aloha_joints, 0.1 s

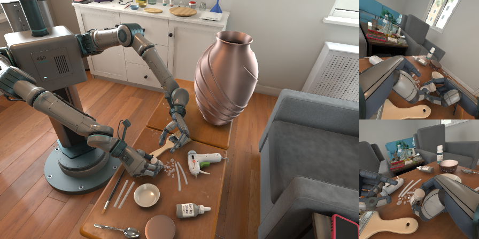R joints 102 -7 35 44 -21 -8 49, 760 134 21, 14 74 -66, 98 -18 1, 22, tips 16 30 121, 25 67 122, 6 66 122, -8 28 65, -17 31 56. L joints 119 18 2 65 -108 49 120, 750 189 78, 19 -87 -46, -98 -21 0, 19, tips 15 -21 122, 15 -74 123, 6 -36 87, -9 -32 79, -18 -32 70. Torso joints 526. Camera 1169 -124 661, -57 49 -65, 62 78 5
[2.077, 0.314, 0.031, 1.127, -1.882, 0.847, 2.088, 0.21, 0.015, -0.021, 0.122, 0.015, -0.074, 0.123, 0.006, -0.036, 0.087, -0.009, -0.032, 0.079, -0.018, -0.032, 0.070, 1.775, -0.130, 0.617, 0.760, -0.358, -0.145, 0.850, 0.23, 0.016, 0.030, 0.121, 0.025, 0.067, 0.122, 0.006, 0.066, 0.122, -0.008, 0.028, 0.065, -0.017, 0.031, 0.056, 0.526]

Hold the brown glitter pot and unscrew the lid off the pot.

[2.077, 0.314, 0.031, 1.126, -1.882, 0.848, 2.088, 0.21, 0.015, -0.021, 0.122, 0.015, -0.074, 0.122, 0.006, -0.036, 0.087, -0.009, -0.032, 0.078, -0.018, -0.033, 0.070, 1.808, -0.159, 0.584, 0.751, -0.534, -0.232, 1.064, 0.08, 0.017, 0.058, 0.108, 0.021, 0.049, 0.117, 0.005, 0.054, 0.117, -0.008, 0.029, 0.064, -0.016, 0.031, 0.057, 0.526]
